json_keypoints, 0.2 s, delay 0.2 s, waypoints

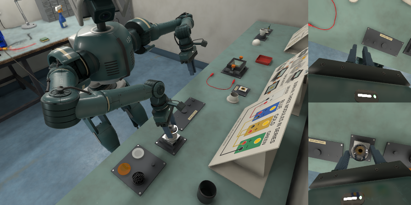R 451 -67 89, 31 13 -94, 37 -93 0, 62. L 353 272 159, 34 5 -94, 14 -99 0, 18. Base. Camera 714 -489 671, -48 58 -66, 79 62 -3
{"right": {"points": [413.8, -82.1, 201.9, 435.3, -28.8, 88.9, 466.0, -104.8, 88.7]}, "left": {"points": [312.7, 266.3, 271.4, 355.6, 253.3, 158.4, 350.4, 291.4, 158.6]}, "base": [0.0, 0.0, 0.000]}

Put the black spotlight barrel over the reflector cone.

{"right": {"points": [414.2, -82.8, 219.2, 435.8, -29.8, 105.9, 465.5, -106.5, 105.6]}, "left": {"points": [312.6, 266.2, 271.3, 355.4, 253.3, 158.3, 350.6, 291.4, 158.7]}, "base": [0.4, 0.4, -0.001]}
